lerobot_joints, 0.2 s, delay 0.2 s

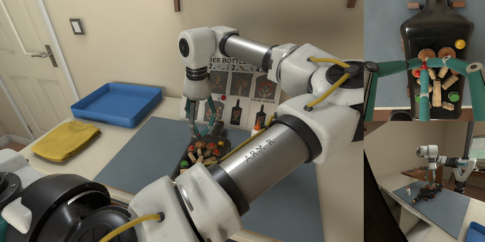R joints 124 39 -101 99 -72 91 -6, 527 -103 133, 1 1 -100, -43 -90 -1, 8, tips 0 -10 199, 9 5 199, -10 6 199. Torso joints 217. Camera 5 -362 576, 71 43 -55, 48 -87 -7
{"j1.pos": 123.9, "j2.pos": 39.3, "j3.pos": -100.9, "j4.pos": 99.2, "j5.pos": -71.7, "j6.pos": 91.2, "j7.pos": -6.4, "grip.pos": 5, "thumb_x.pos": 0.0, "thumb_y.pos": -10.0, "thumb_z.pos": 199.3, "index_x.pos": 8.6, "index_y.pos": 5.4, "index_z.pos": 199.3, "middle_x.pos": -9.9, "middle_y.pos": 6.1, "middle_z.pos": 199.0, "t1.pos": 216.8}

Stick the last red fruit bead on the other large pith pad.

{"j1.pos": 123.7, "j2.pos": 39.9, "j3.pos": -101.3, "j4.pos": 99.3, "j5.pos": -71.9, "j6.pos": 91.4, "j7.pos": -6.7, "grip.pos": 0, "thumb_x.pos": 0.0, "thumb_y.pos": -4.9, "thumb_z.pos": 197.7, "index_x.pos": 1.3, "index_y.pos": 1.4, "index_z.pos": 196.6, "middle_x.pos": -2.6, "middle_y.pos": 2.1, "middle_z.pos": 196.4, "t1.pos": 216.8}
